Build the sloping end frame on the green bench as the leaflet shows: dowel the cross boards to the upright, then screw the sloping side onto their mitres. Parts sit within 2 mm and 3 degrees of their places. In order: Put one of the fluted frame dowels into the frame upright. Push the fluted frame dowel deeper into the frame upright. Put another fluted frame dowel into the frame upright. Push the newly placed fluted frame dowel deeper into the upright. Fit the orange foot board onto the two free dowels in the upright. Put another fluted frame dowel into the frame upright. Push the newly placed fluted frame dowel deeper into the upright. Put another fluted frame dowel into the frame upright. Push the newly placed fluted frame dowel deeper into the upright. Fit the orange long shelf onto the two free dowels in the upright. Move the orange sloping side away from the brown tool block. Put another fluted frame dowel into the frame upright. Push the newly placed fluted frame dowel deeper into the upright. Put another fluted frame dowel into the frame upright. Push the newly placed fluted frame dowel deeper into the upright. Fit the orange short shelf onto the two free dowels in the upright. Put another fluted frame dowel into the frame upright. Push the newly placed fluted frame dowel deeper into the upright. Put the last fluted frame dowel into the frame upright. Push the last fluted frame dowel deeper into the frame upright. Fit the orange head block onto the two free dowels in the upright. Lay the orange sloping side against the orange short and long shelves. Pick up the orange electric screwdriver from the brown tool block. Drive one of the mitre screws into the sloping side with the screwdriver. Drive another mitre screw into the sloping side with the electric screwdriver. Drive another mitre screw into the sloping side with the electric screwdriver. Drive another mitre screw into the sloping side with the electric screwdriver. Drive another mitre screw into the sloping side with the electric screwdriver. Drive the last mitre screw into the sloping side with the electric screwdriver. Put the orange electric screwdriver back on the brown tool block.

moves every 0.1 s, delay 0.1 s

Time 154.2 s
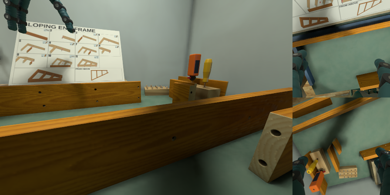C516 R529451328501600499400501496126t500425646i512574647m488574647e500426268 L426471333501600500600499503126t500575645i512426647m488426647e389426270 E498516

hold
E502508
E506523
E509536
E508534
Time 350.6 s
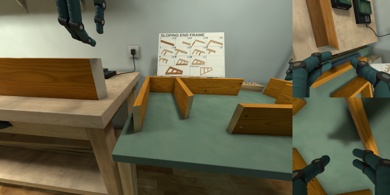C525 R622521325503600509460510409044t500469645i512530647m488530646e631449247 L464488325487579560529446579036t500527645i512474646m488474647e406421271 E500525

R542504473494482494500 L450483508497488484500e453511464
R540512472494483494500 L449494507497488485500e458516466
R538515474495486495500 L451501508497489486500e465517469
R531514479496489496500 L460506507498491489500
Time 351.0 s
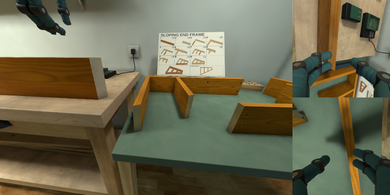C525 R639524312509600502485503401044t500469645i512530647m488530646e635449239 L443483328496584554501446584036t500527645i512474646m488474647e385426257 E500525

R522510485497492497500 L471506504499494493500
R512506492 L485505502499497497500
R504502498 L495501501
hold
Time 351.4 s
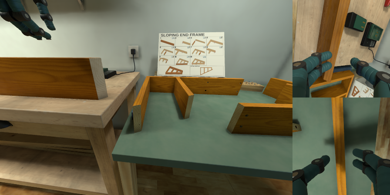C525 R648528307513599499495500400044t500469645i512530647m488530646e636449235 L432486329500585552490448585036t500527645i512474646m488474647e377432249 E500525

hold
R500504502t500504500i500495500m500496500
R501509503t500505500
R502516502500500499500m500495500
R503520500t500503499i500497499m500498500
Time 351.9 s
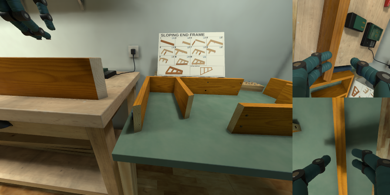C525 R648530307513599499495500400038t500472645i512527647m488528646e636450236 L432486329500585552490448585036t500527645i512474646m488474647e377432249 E500525

R504522499t500509498i500492498m500493499
R503522500t500501500i500499500m500499500
R502518500t500499501
R502512500
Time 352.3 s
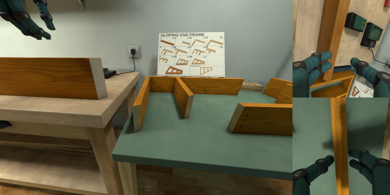C525 R649539307513599499495500400027t500478644i512521646m488523646e635453239 L432486329500585552490448585036t500527645i512474646m488474647e377432249 E500525

R501506500
Rt500499500i500501500
hold
Rt500505500i500496500m500497500
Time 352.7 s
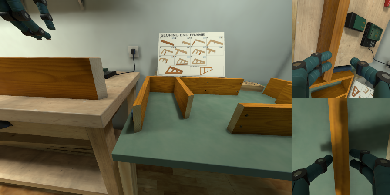C525 R650542307514599499495500400032t500475646i512524647m488524646e635454240 L432486329500585552490448585036t500527645i512474646m488474647e377432249 E500525

Ri500495500m500496500
Rt500505500i500495500
Rt500505500i500495500m500496500
Rt500505500i500495500m500496500
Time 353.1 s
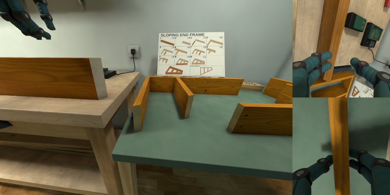C525 R650542307514599499495500400023t500480646i512520647m488521646e635454240 L432486329500585552490448585036t500527645i512474646m488474647e377432249 E500525

Rt500505500i500495500m500496500
Rt500500499i500500499m500496501
Rt500507497i500494498m500496499
Rt500521490i500483493m500486494
Rt500532482i500474488m500477488
Rt500534479i500472486m500474487
R500498500
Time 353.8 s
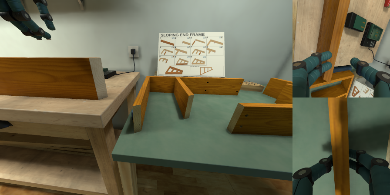C525 R650542307514599499495500400015t500484645i512517646m488517646e635454239 L432486329500585552490448585036t500527645i512474646m488474647e377432249 E500525

R500495500t500533480i500472487
R500491501
R500487501
R499490500
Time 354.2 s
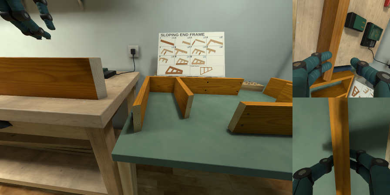C525 R650541307514599499495500400015t500485644i512517646m488517646e635454239 L432485329499585552490448585036t500527645i512474646m488474647e377432249 E500525

R499493499
hold
R500496500
R499497497
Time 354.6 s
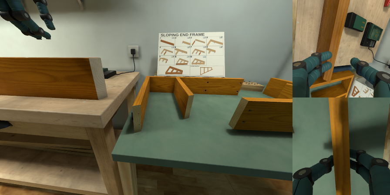C525 R649539307514599499495500400015t500485644i512517646m488517646e635453238 L432485329499585552490448585036t500527645i512474646m488474647e377432249 E500525

R498494482
R496491464
R496490455
R496493456
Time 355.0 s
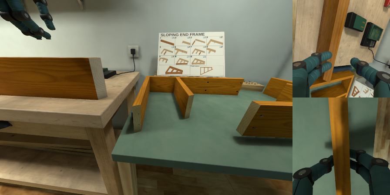C525 R648537297514599500495500400015t500485644i512517646m488517646e637450231 L432485329500585552490448585036t500527645i512474646m488474647e377432249 E500525

R498506465499502501500
R500517477
R501514489
R501503497500501500500
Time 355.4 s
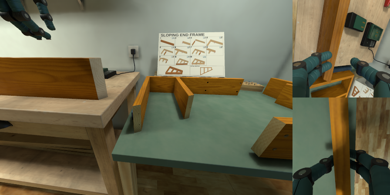C525 R648541284513599499493500400015t500485644i512517646m488517646e637446220 L432486329500585552490448585036t500527645i512474646m488474647e377432249 E500525

R500498499
hold
R499498500
R499500500
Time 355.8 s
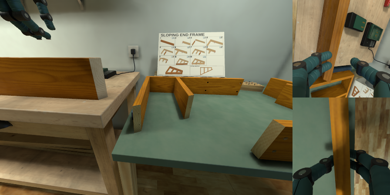C525 R648541284513599499492500400015t500485644i512517646m488517646e638446220 L432486329500585552490448585036t500527645i512474646m488474647e377432249 E500525

R499502500t500532481i500472486m500474487
R500503500
R500503500
R500504499
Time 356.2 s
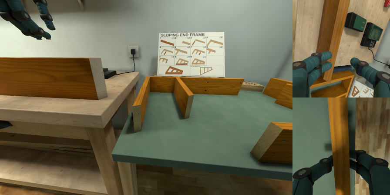C525 R648542284513599499492500400015t500485644i512517646m488517646e638446220 L432486329500585552490448585036t500527645i512474646m488474647e377432249 E500525

R500506499t500525487i500478491m500480491
Rt500509497i500492498m500493498
Rt500499500i500501500m500501500
Rt500498500i500502500m500502500
R500505499t500497500i500503500m500503500
Rt500497500i500504500m500504500
